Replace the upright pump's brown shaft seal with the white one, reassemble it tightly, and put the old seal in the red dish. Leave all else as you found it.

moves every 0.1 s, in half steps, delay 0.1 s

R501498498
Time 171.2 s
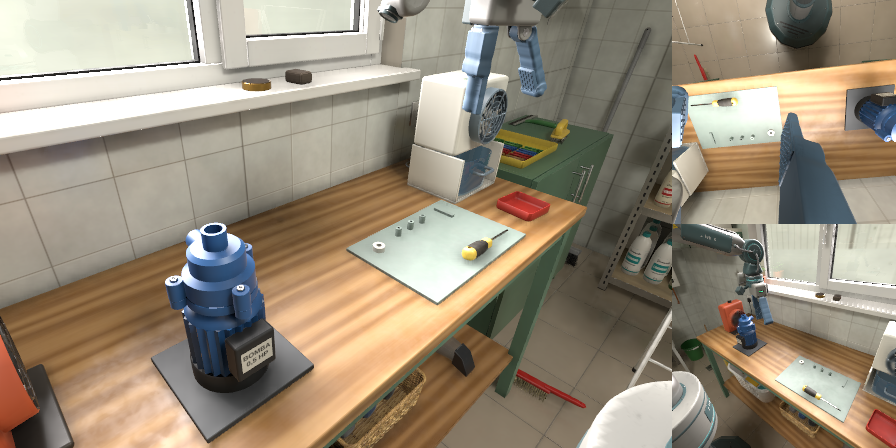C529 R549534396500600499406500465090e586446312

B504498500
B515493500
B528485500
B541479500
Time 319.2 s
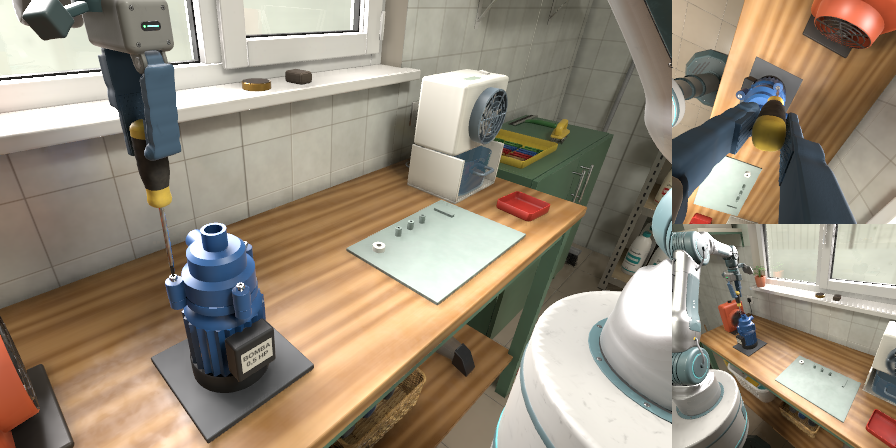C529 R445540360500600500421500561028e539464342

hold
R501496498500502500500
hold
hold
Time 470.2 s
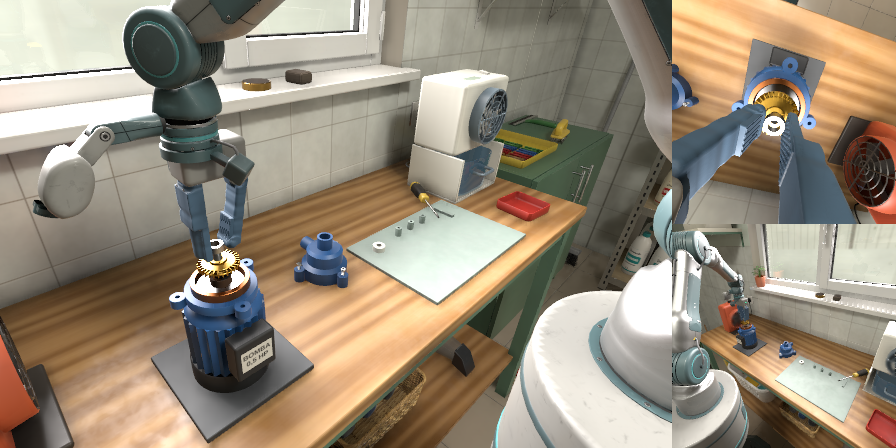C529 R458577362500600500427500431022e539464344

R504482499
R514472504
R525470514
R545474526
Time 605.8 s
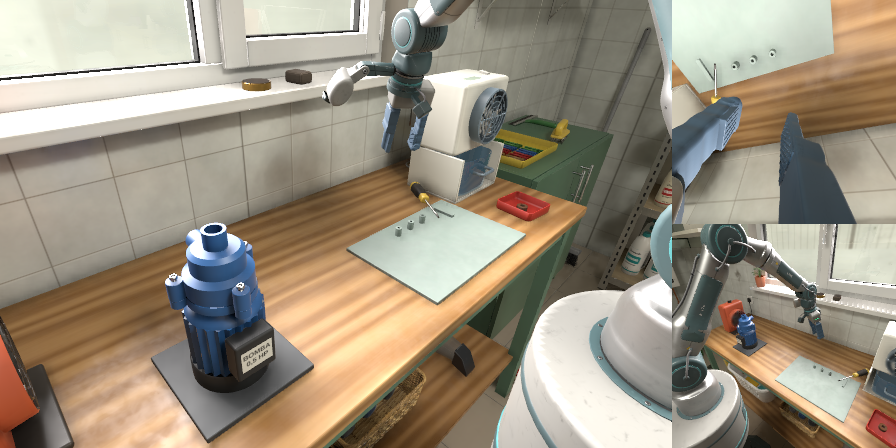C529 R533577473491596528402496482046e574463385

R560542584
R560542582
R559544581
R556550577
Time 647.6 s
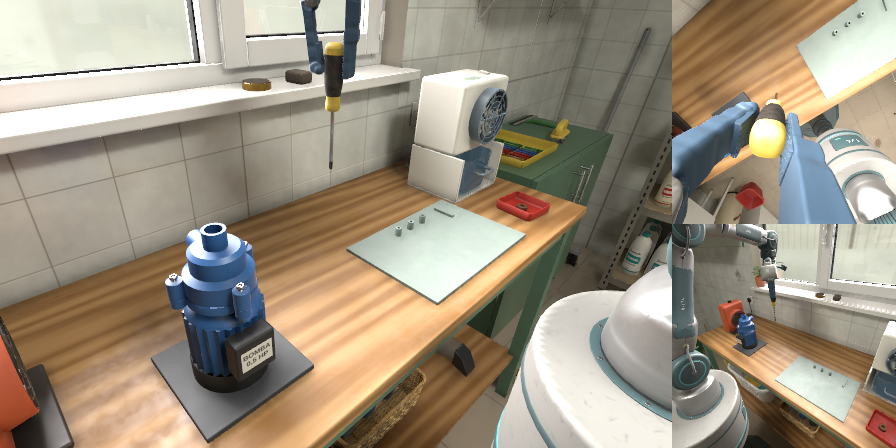C529 R499527412500600500600500493029e573449352

R424500418498444501500
R424504420498446501500
R432512426499454502500
R441518434499462502500
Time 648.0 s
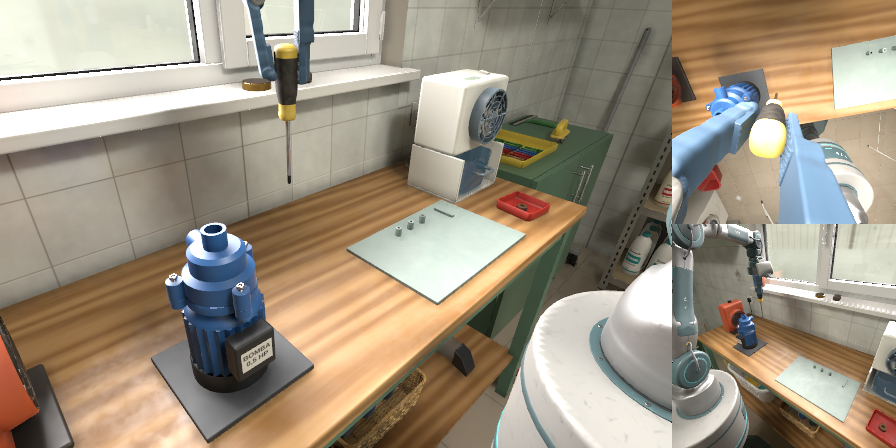C529 R483527395501600500594499533029e566451349

R454524449499474502500
R468526463501486502500
R482522476
R492514486
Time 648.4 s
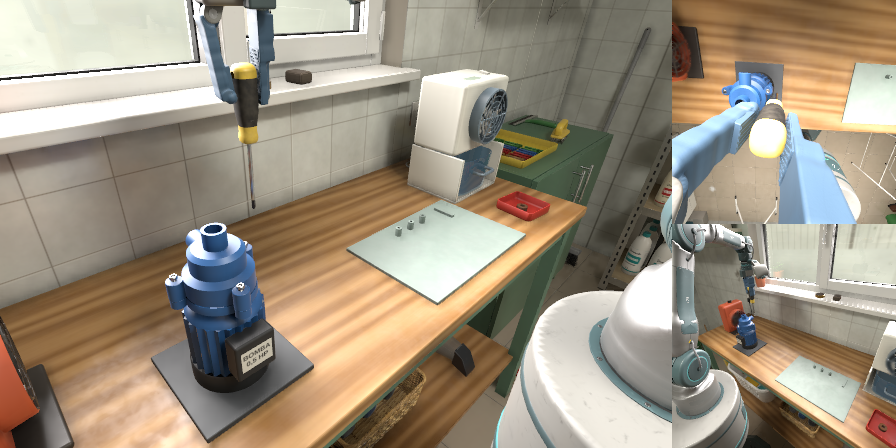C529 R472532384501600500586499551029e559453347

hold
R501500498498500501500
R504498499
hold
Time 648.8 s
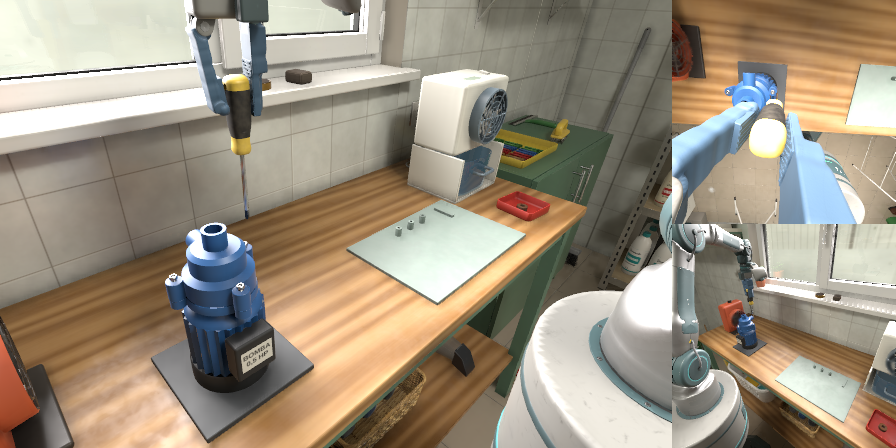C529 R471534382500600500585500552029e558454347

hold
R503502495
R499510490
R497520484
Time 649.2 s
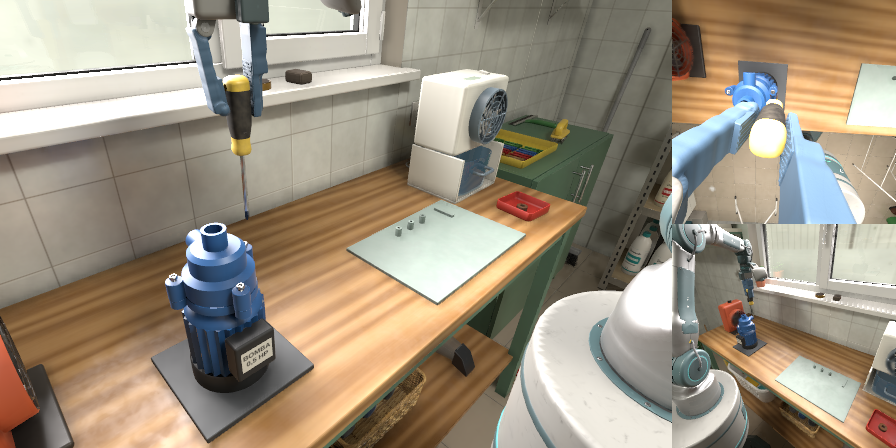C529 R471535382500600500586500552029e558453347

R497526482
R500524487
R502520493
R503514497
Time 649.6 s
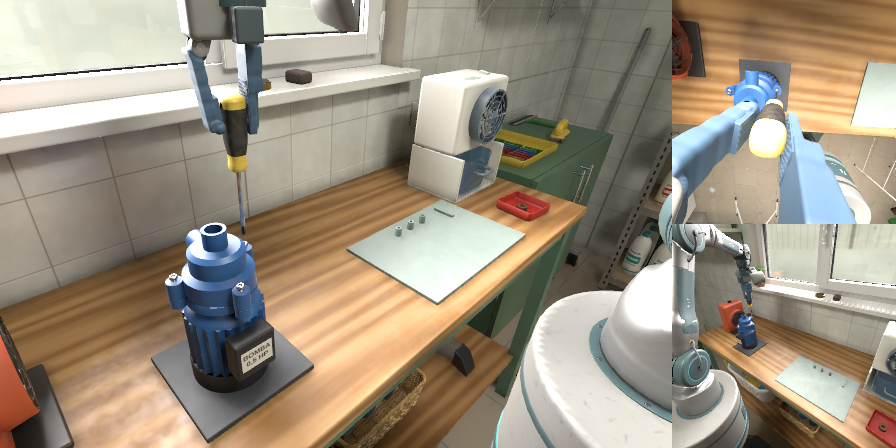C529 R470540379500600500586500552029e557454346

R501508498
hold
hold
hold
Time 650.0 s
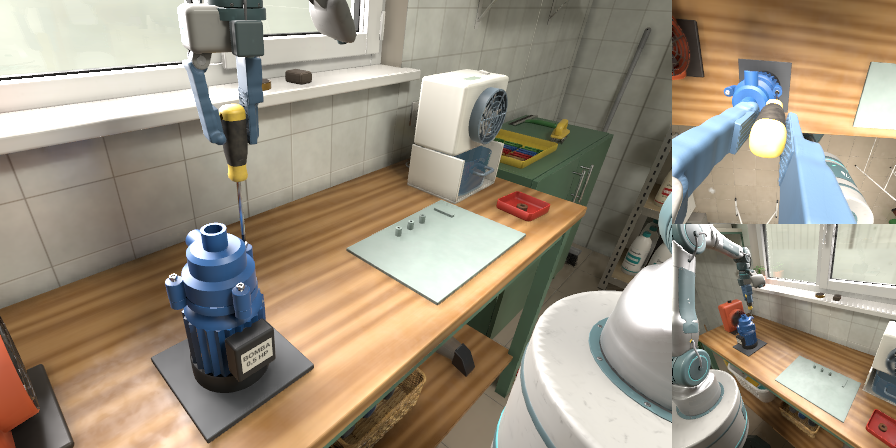C529 R470543379500600500586500552029e557454346

hold
hold
R506496498
hold
hold
R504496499
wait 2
R504502499
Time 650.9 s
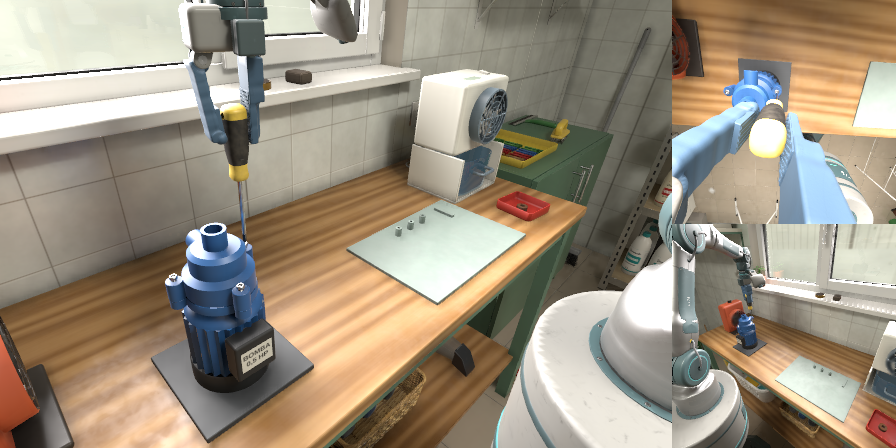C529 R470542379500600500586500552029e557454346

R502508499
hold
R504502499
hold
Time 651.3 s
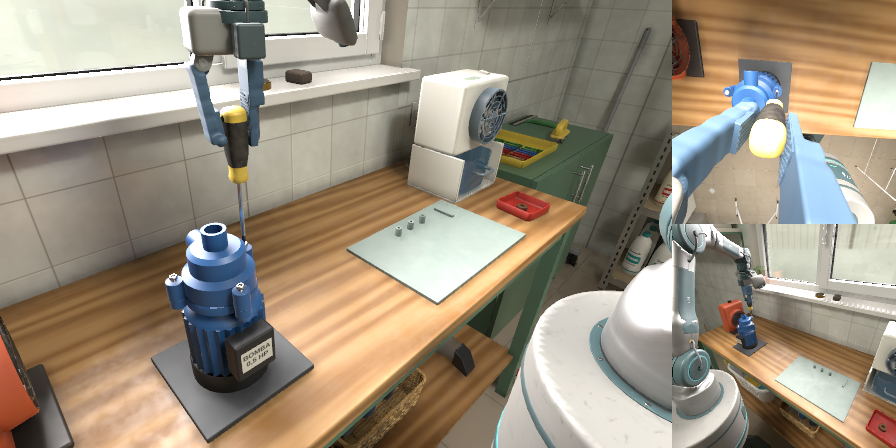C529 R470543379500600500586501552029e557454346

hold
R505502496502516499500
R506502492502538499500
R508502485500572500500
R507502481500602500500
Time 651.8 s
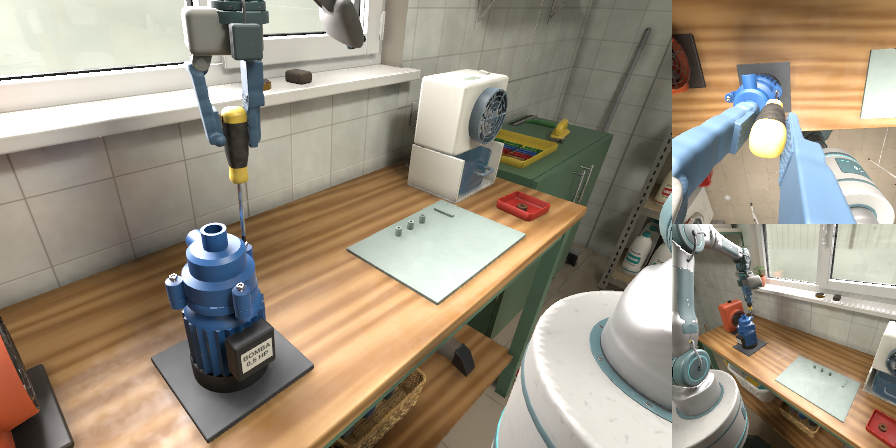C529 R470543378499600501594500535029e557454346

R502502479498616501500
R498502480496618501500
R493502483496618501500
R489502484496620501500
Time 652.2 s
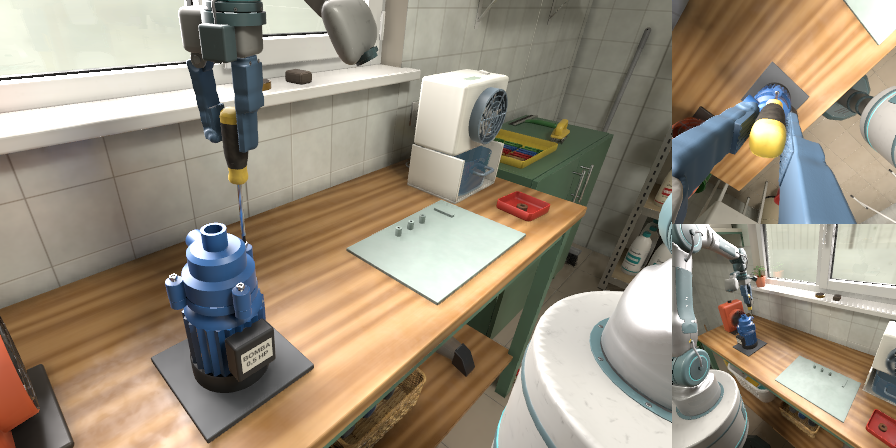C529 R470543374500600501584501446029e557454344

R486500487496620501500
R485500490497618503500
R484500496499618504500
R483500499499618504500
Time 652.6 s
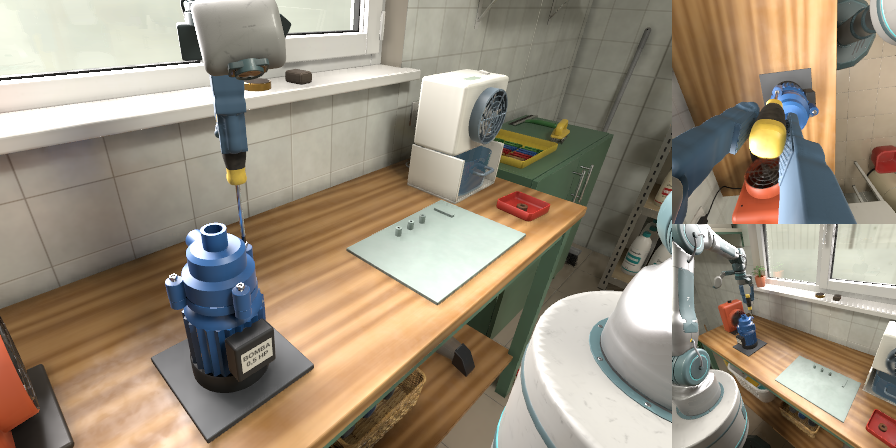C529 R467544373501600501524500403029e555455344

R485500505499618504500
R486500508499618504500
R489500512501620504500
R490500515501620504500
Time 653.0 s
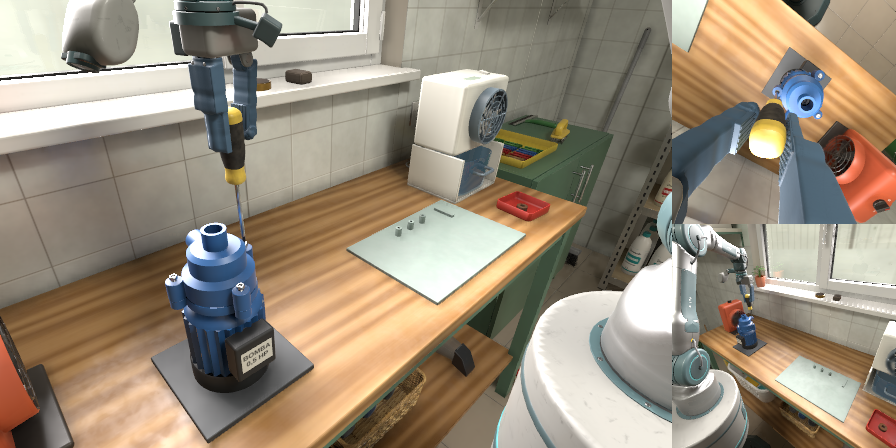C529 R463544374501600500443500418029e552457345

R494500516501618504500
R499500519501618504500
R503500518503620503500
R506500519502620501500
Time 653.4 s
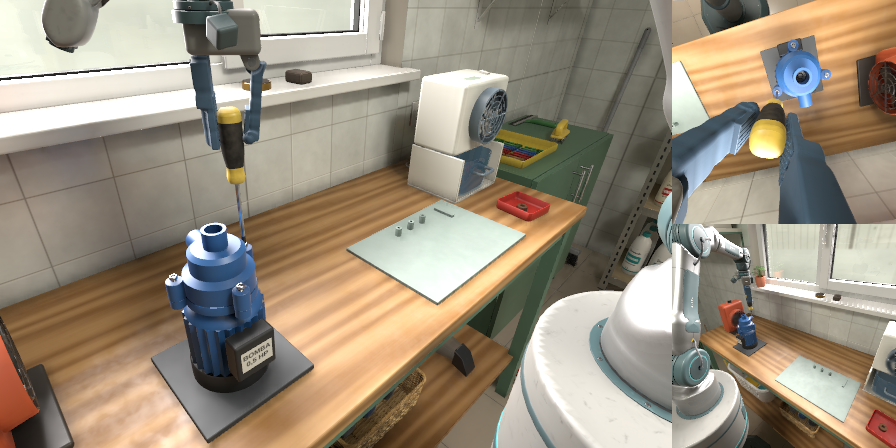C529 R462544377501600499400501490029e550458347

R509500516502618501500
R515500514502618501500
R518500511504618501500
R519500509502620501500
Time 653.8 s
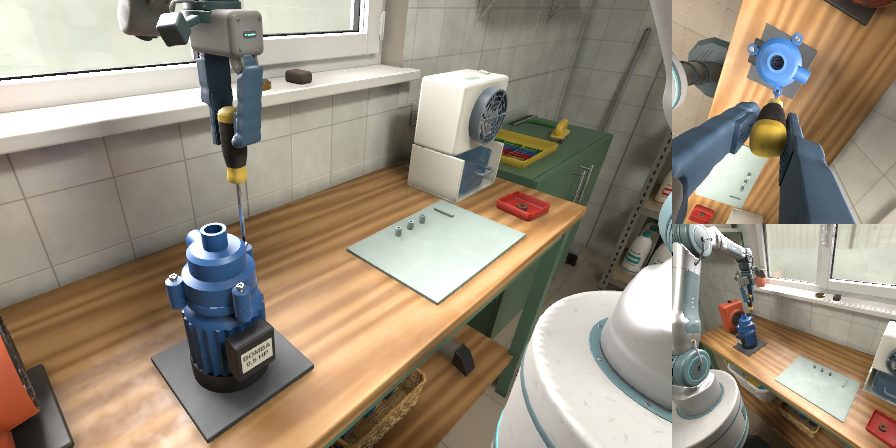C529 R464544381500600499435501576028e551457349

R518500505502620501500
R516500499502610499500
R510500497504570499500
R504500499502528499500
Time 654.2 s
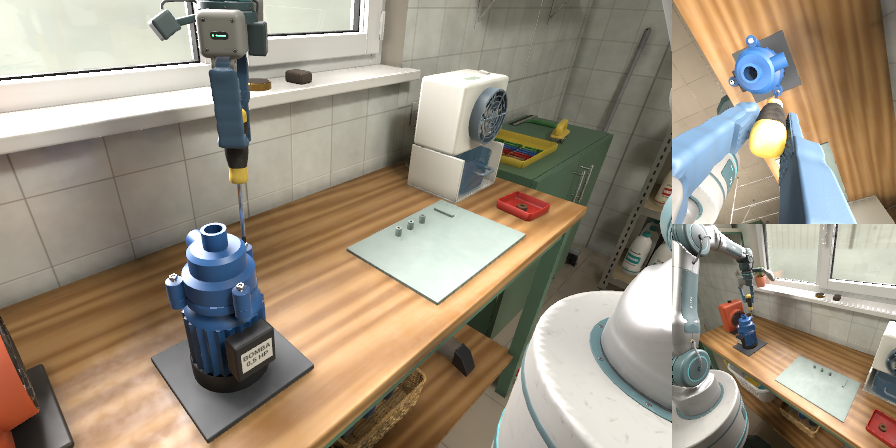C529 R467544381500600499502501600028e553456348

R502500499
hold
R504498499502498501500
R501492498502492501500
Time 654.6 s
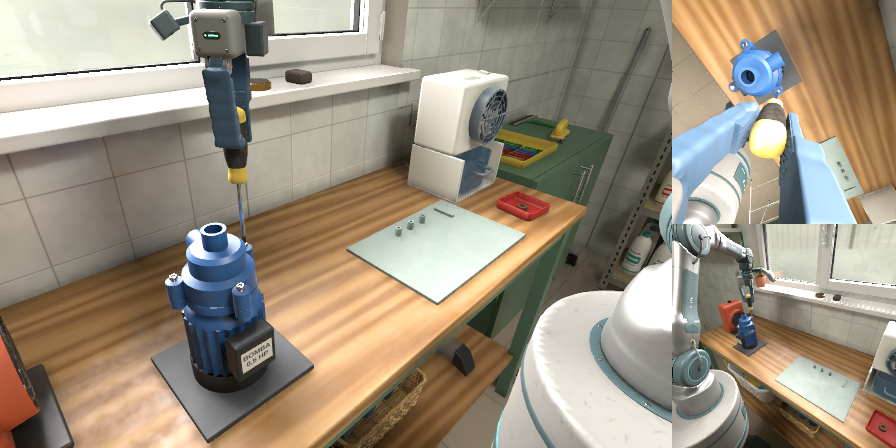C529 R467544381501600499504501600028e553456348

R498486499502476501500
R489486499502438501500
R484492496500400500500
R483496491500380500500
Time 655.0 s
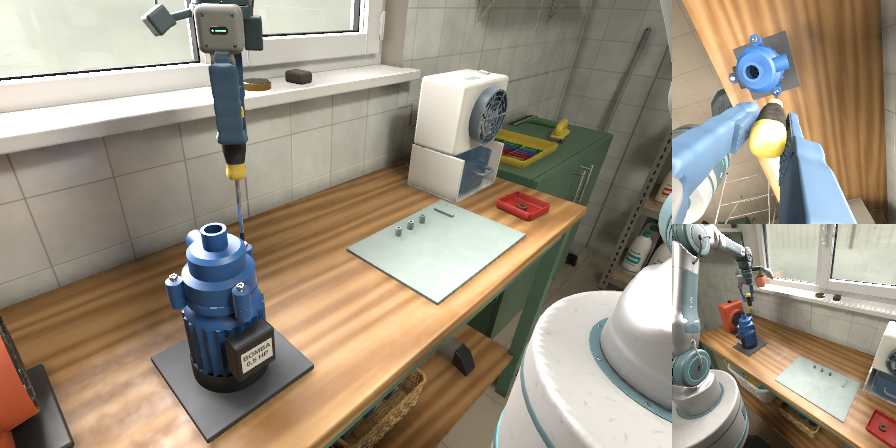C529 R465542381500600501473500596029e553456348

R488496487500378500500
R493494483500378500500
R496496480500378500500
R500498479498378501500
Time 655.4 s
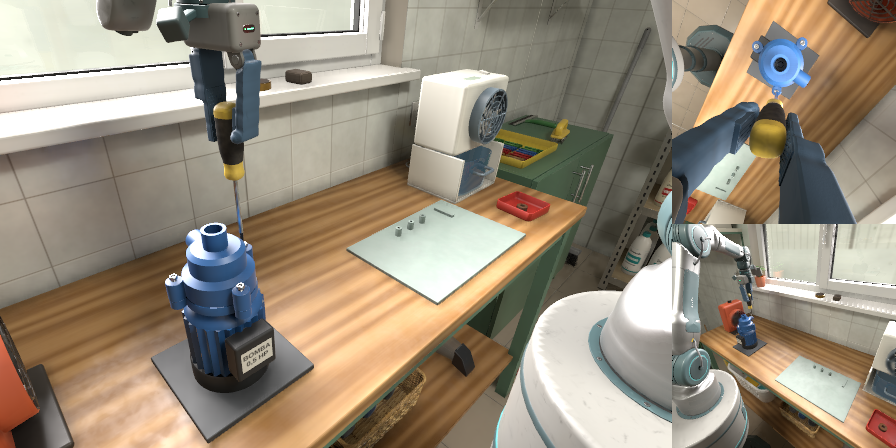C529 R462542379501600501408500540029e550458347

R504496478498378501500
R509496481500376500500
R513496481499376498500
R516498485499378498500
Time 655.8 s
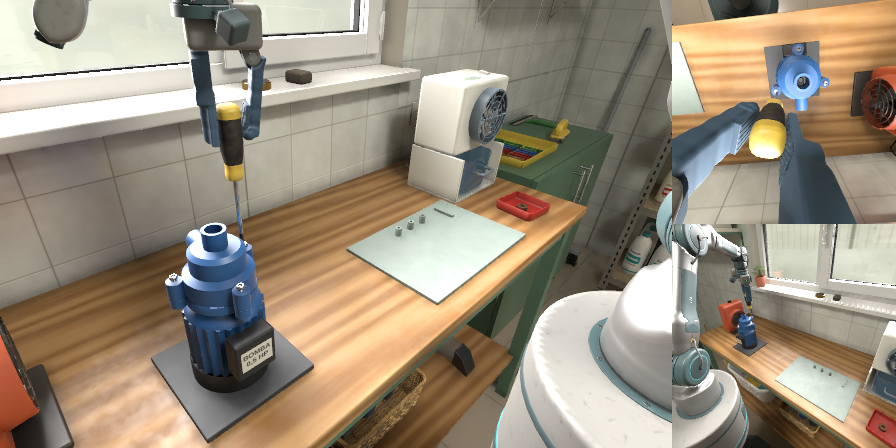C529 R463542374500600501417500444029e552456345

R519496488499378498500
R522496491499378498500
R523496493499376498500
R523498500499376498500
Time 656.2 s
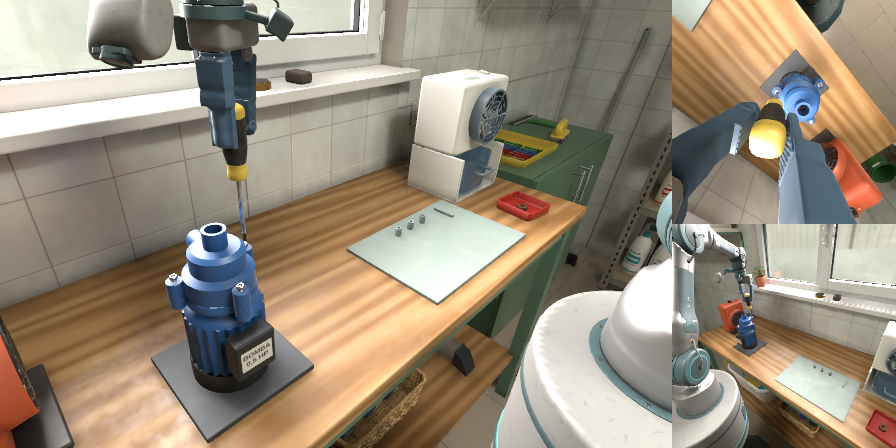C529 R466542372500600500492500400029e555455344

R522498504501378498500
R519496509501378498500
R518496511502376499500
R515496516502376499500
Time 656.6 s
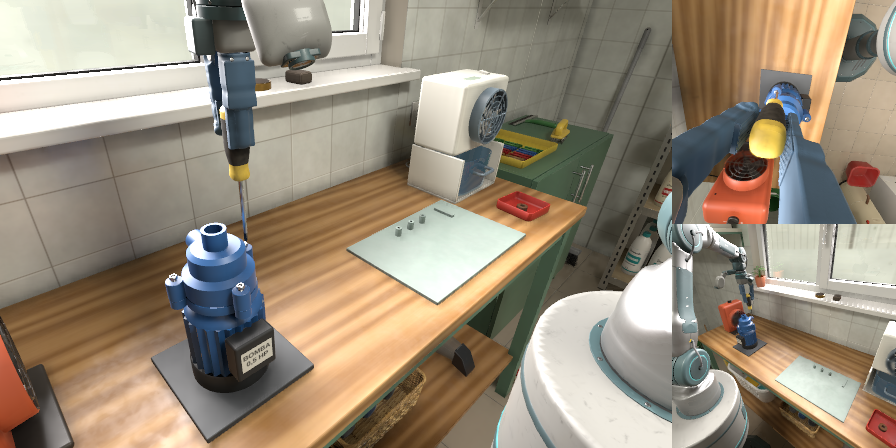C529 R469542374500600499565500424029e557454344

R511498516502378499500
R506498513501388498500
R501500510501404498500
R499498504502442499500
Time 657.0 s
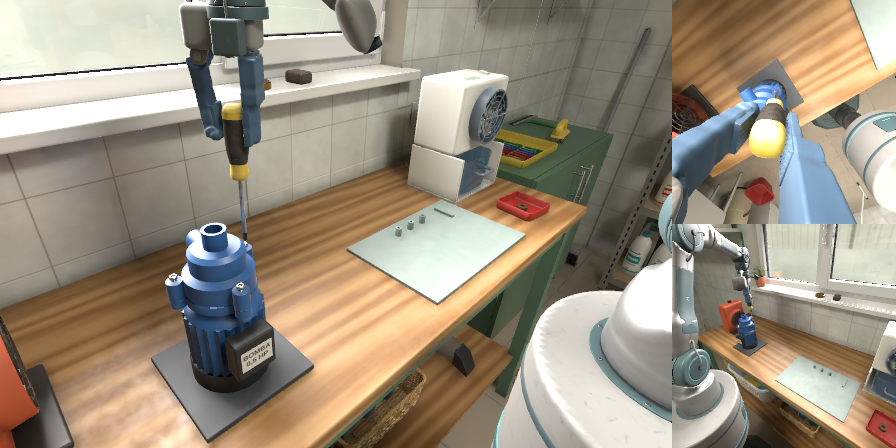C529 R471542377501600499600499497029e558454345

hold
R504496499502498501500
hold
R504498499500498500500
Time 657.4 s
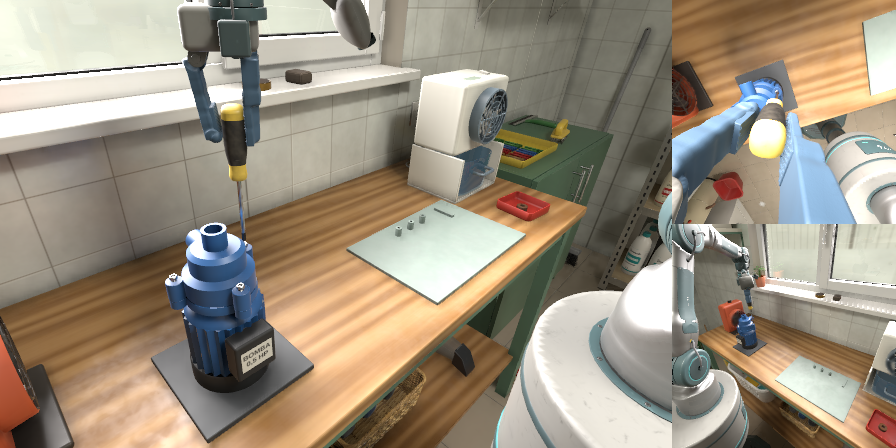C529 R470542377500600500599500515029e557454345

R503504495
R504508493500502500500
R504506493501516502500
R504500493501536502500
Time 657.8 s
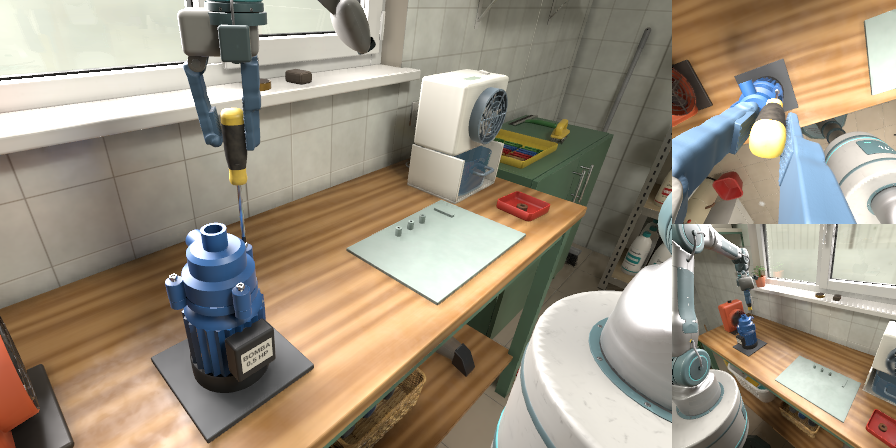C529 R470544377500600500599500511029e557454345

R500500487500572500500
R497500482500602500500
R492500481498616501500
R489500484499618502500
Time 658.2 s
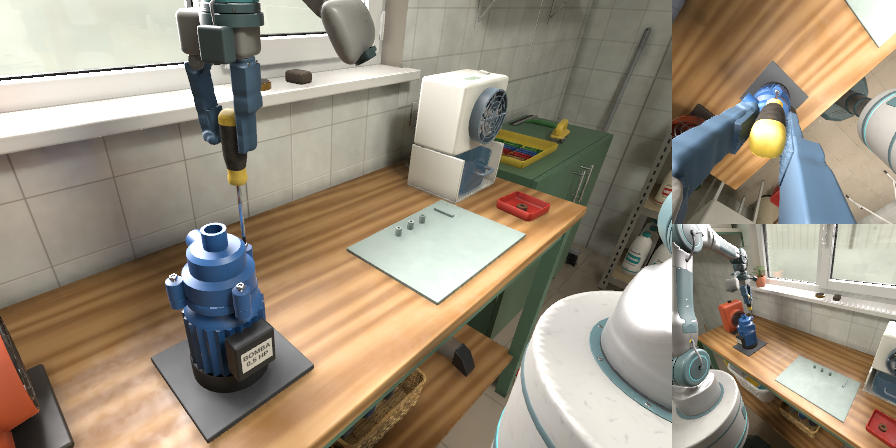C529 R470544374501600501591500458029e557454344

R486500489497620503500
R485500492497620503500
R482500497499620504500
R484500501499618504500
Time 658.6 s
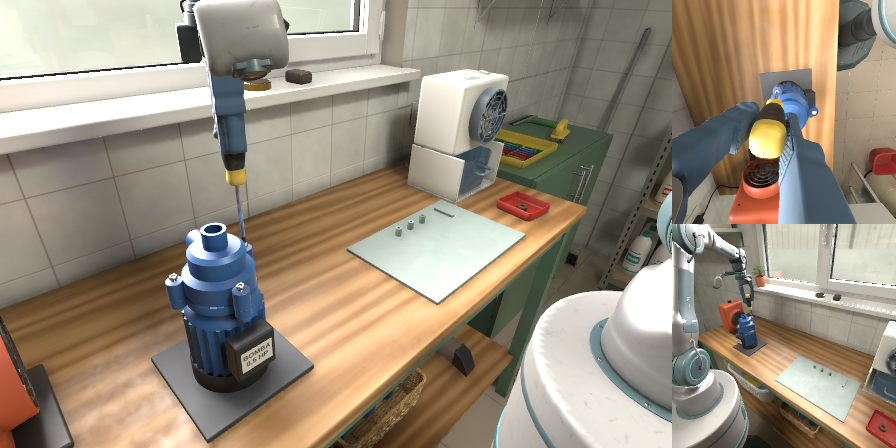C529 R466544373501600500526500404029e554455344

R483500505499618504500
R486500510499620504500
R489500512501620504500
R492500515501618504500
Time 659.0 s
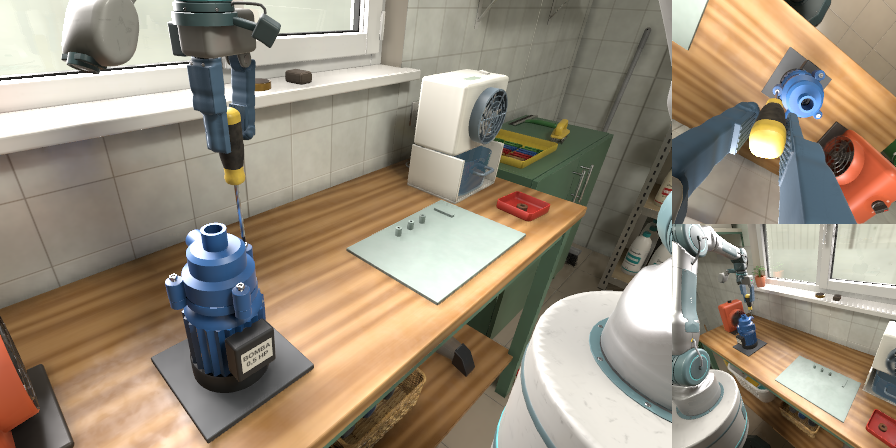C529 R463544374501600499444500417029e551457346

R497500518503618503500
R499500519503620503500
R504500520503620503500
R508500519503620503500
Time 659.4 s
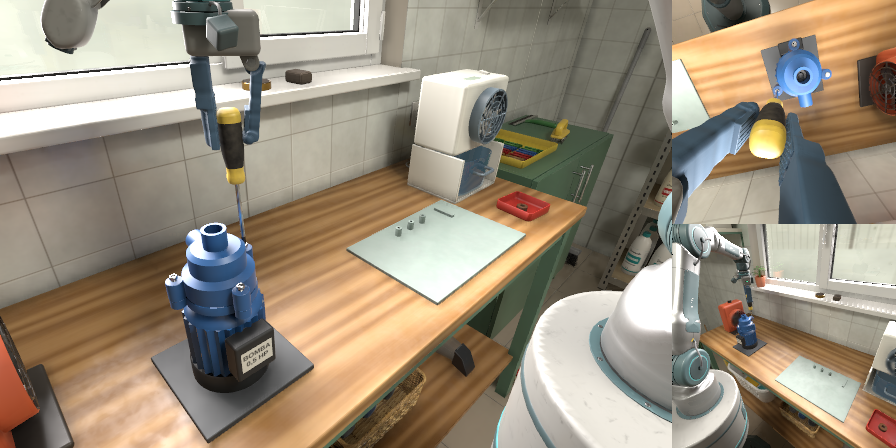C529 R462544378501600499401501489028e549458347

R513500515503620503500
R517500514502620501500
R518500511502618501500
R519500507502618501500
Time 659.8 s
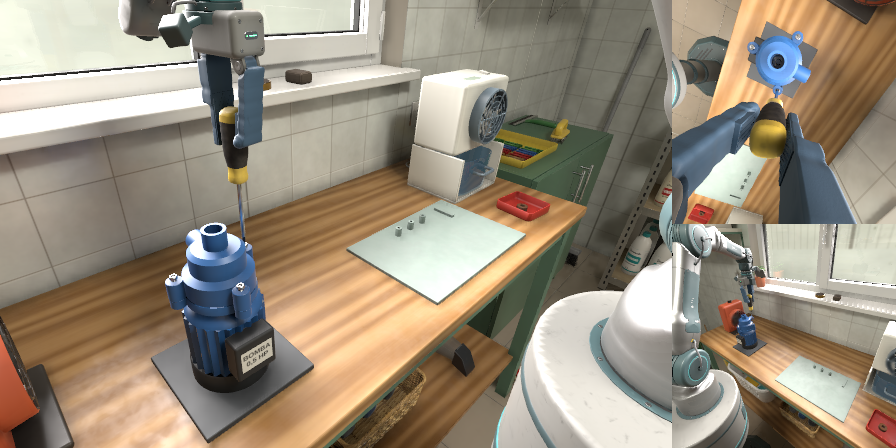C529 R464544381500600499435501576028e551457349

R519500501502620501500
R516500497502612501500
R510500497502572501500
hold
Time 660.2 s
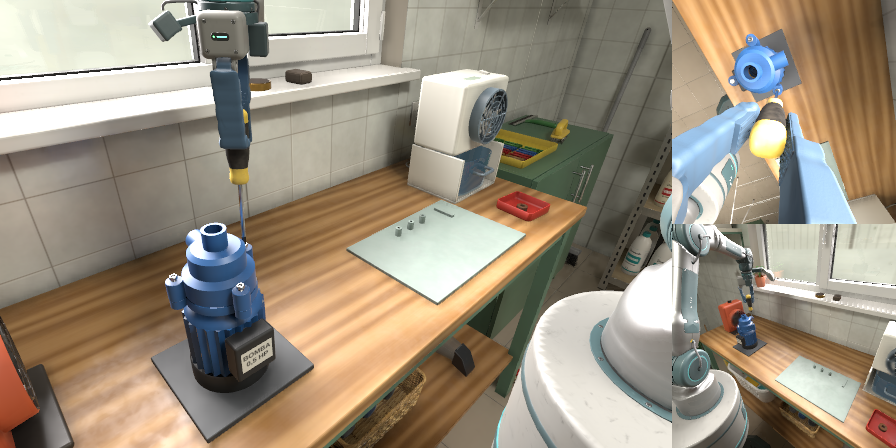C529 R467544381500600500503500600028e553456348

hold
hold
R500492500502492501500
R498486499502476501500
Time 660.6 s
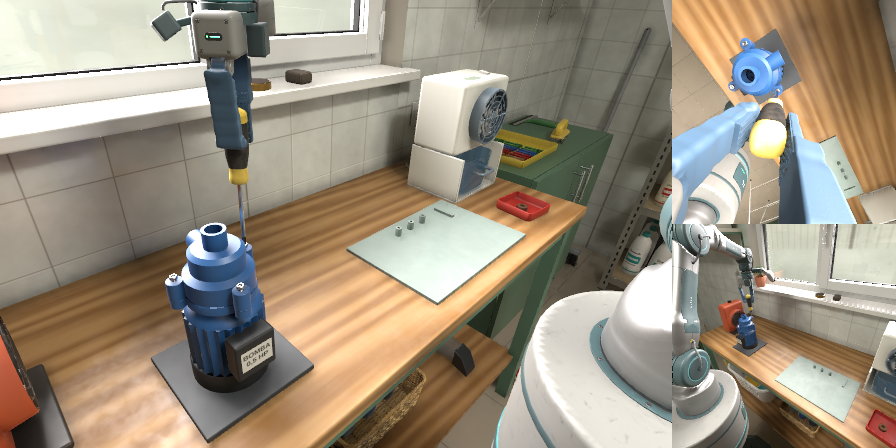C529 R467544381501600499504500600028e553456348

R489486499502436501500
R484490496500400500500
R483496492500380500500
R486498487500378500500
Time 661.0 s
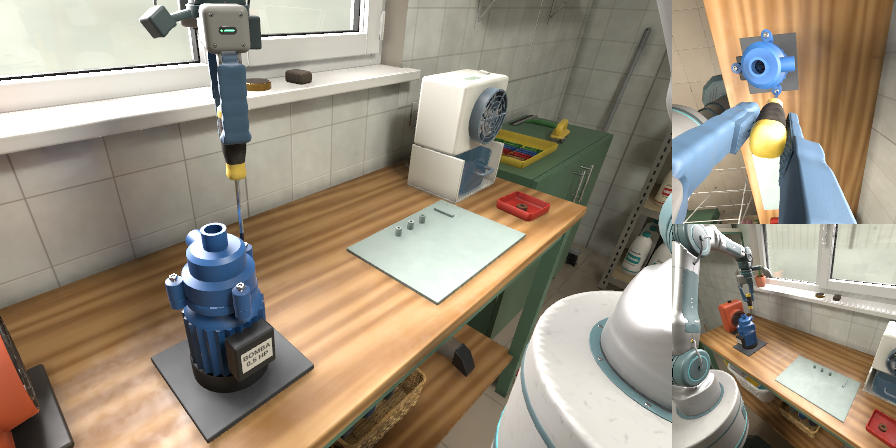C529 R464542381501600500453500588028e552457348

R491496484501378502500
R494494481498378501500
R498496480498378501500
R502498479500378500500
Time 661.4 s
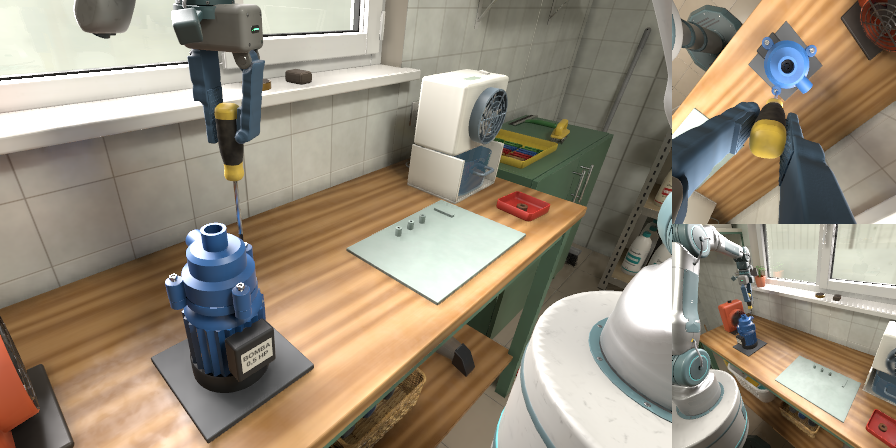C529 R462542377500600500400500508028e550458347

R506496479500378500500
R513496480499378498500
R516498485499376498500
R517498487499376498500
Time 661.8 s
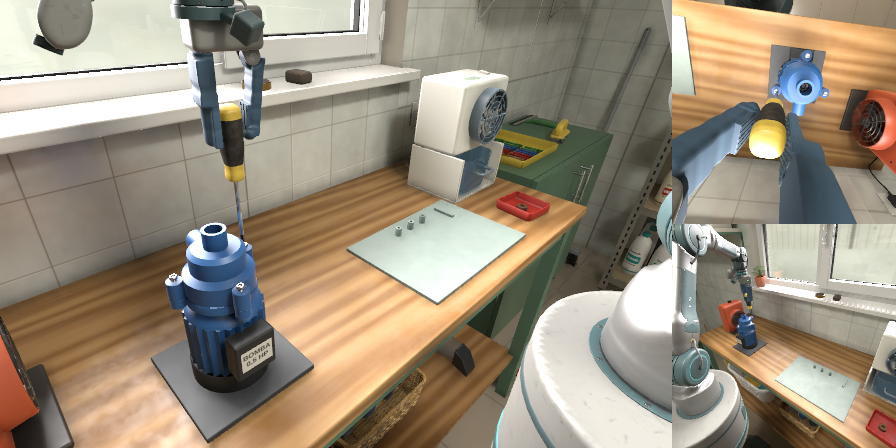C529 R463542374500600500424500435028e552456345

R520496490499378498500
R523496493499378498500
R524496497501376498500
R523496501501376498500
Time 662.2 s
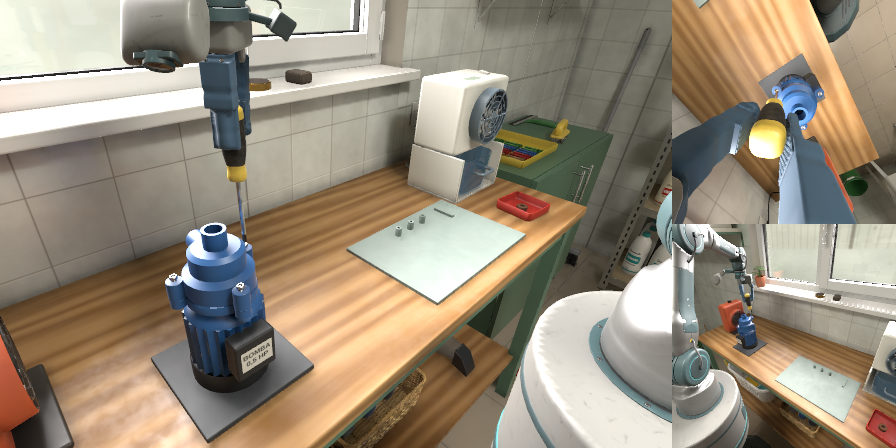C529 R466542372499600499503499400028e555455344

R521496506501376498500
R520498511501378498500
R517498514502378499500
R513496515500378500500
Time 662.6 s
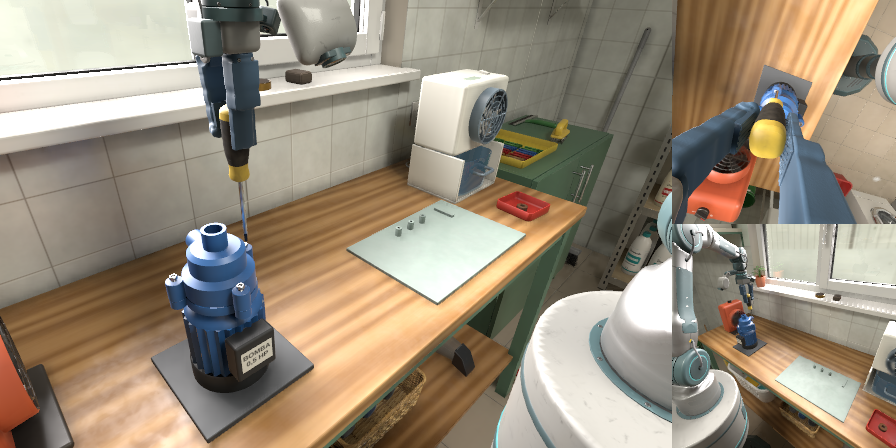C529 R470542374500600500580500440028e557453344

R506498513502388499500
R501500510502404499500
R502498506502442499500
R502496501502478499500
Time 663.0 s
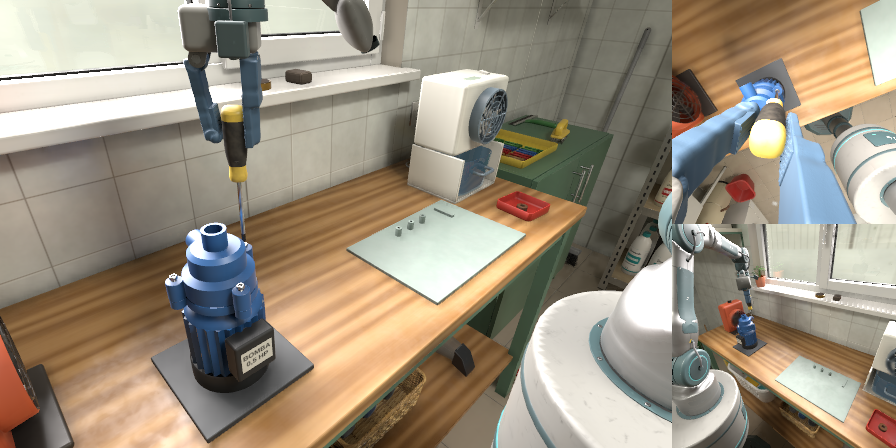C529 R470543377500600499599500511028e558454345

hold
hold
R503504497
R503508495
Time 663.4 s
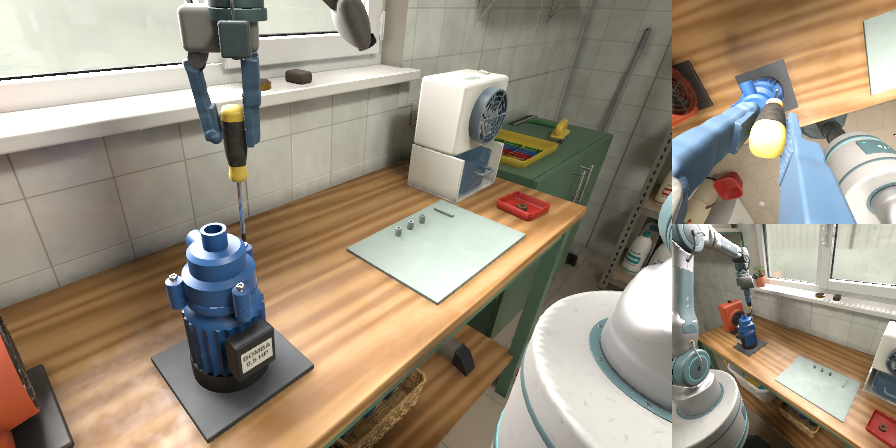C529 R470543377500600500599500515028e557454345

R502506493500514500500
R502502493500536500500
R500500487501572502500
R497500482501602502500
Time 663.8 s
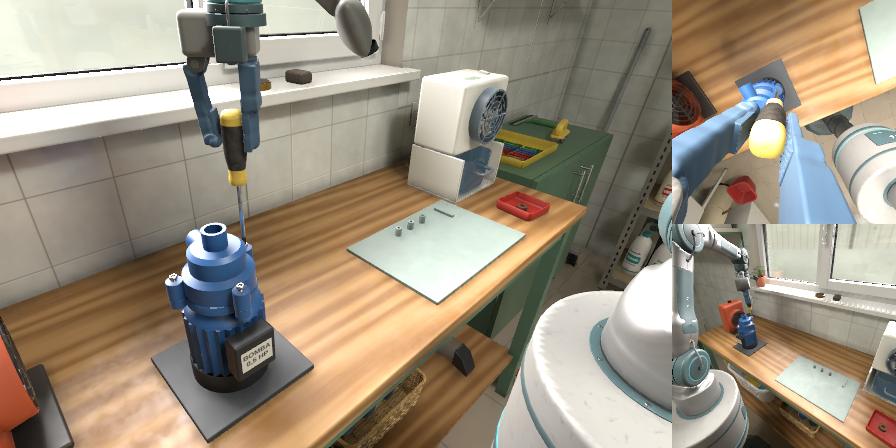C529 R470544376500600500600500497028e557454345

R492500481501616502500
R489500484499618502500
R486500489497620503500
R484500494497620503500
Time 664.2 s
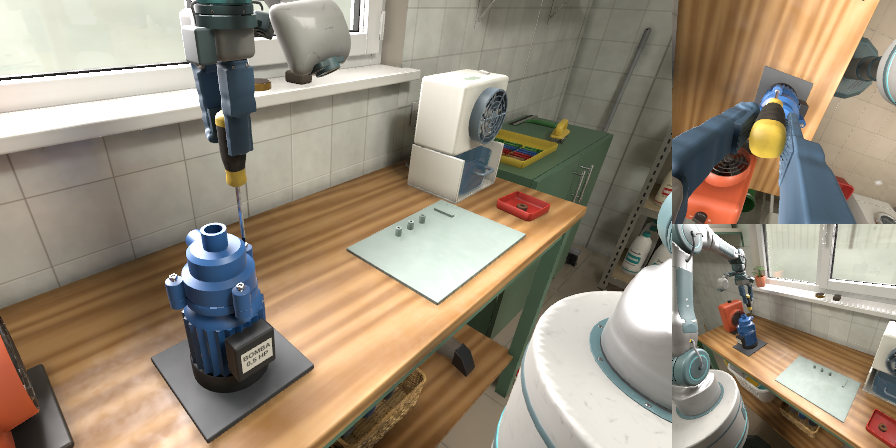C529 R468544373501600502565501424028e556454344

R483500499497618505500
R484500501499618504500
R485500505499620504500
R486500510499620504500
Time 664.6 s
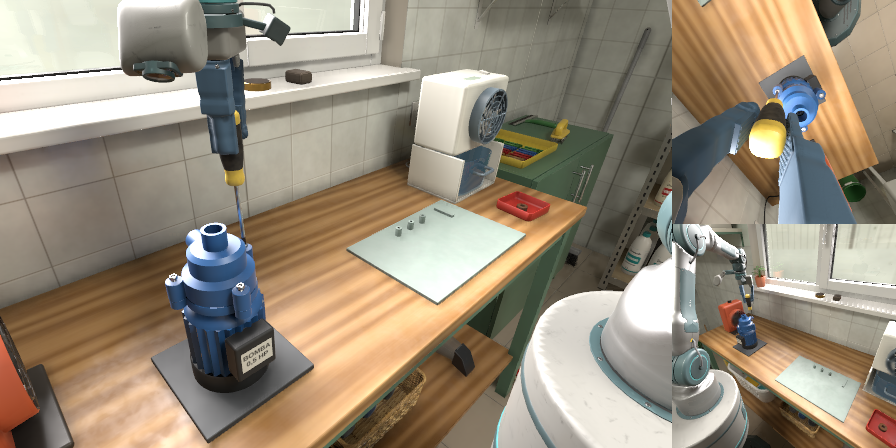C529 R464544373502600500484501401028e552456345

R489500514502618506500
R492500517501618504500
R495500518501620504500
R499500519501620504500
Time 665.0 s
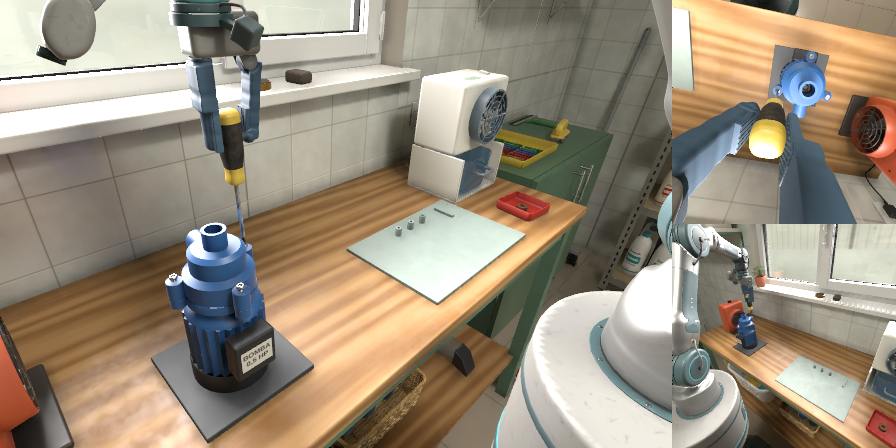C529 R462544376502600499414501448028e550458346

R506500519503618503500
R509500518503618503500
R513500515503620503500
R517500514503620503500
